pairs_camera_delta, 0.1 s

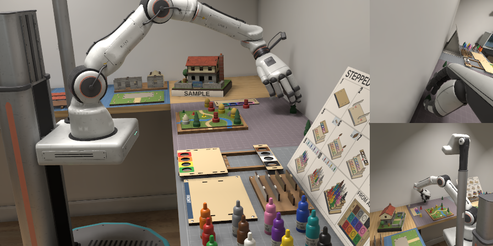R 410 -96 1566, 46 84 30, 8 30 -95, 25, tips 21 44 177, 34 91 178, 9 91 178, -14 57 94, -30 56 84. Base. Camera 464, -5 -95 -30

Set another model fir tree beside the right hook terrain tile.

position x=+1 y=+20 z=+7 grip=-8 thumb thumb_x=+0 thumb_y=+5 thumb_z=+0 index index_x=+0 index_y=-4 index_z=+0 middle middle_x=+0 middle_y=-5 middle_z=+0 ring ring_x=+0 ring_y=+0 ring_z=+0 little little_x=+0 little_y=+1 little_z=+0 | base forward=+0 left=+0 turn_left=+0.0
